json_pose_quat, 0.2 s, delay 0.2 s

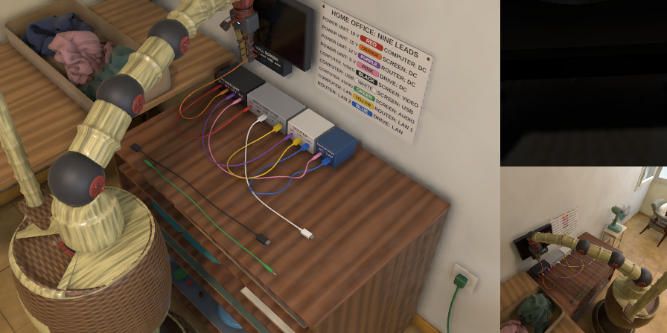R 846 300 861, 8 -1 -100, -1 -100 1, 10. Base. Camera -301 -990 2063, 46 53 -71, 73 -68 -2
{"arm": {"position": [0.846, 0.300, 0.861], "rotation": [0.003, 0.999, -0.003, 0.040], "gripper": 0.010}, "base": [0.000, 0.000, 0.000]}

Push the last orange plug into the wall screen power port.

{"arm": {"position": [0.847, 0.300, 0.861], "rotation": [0.002, 0.999, -0.002, 0.040], "gripper": 0.025}}
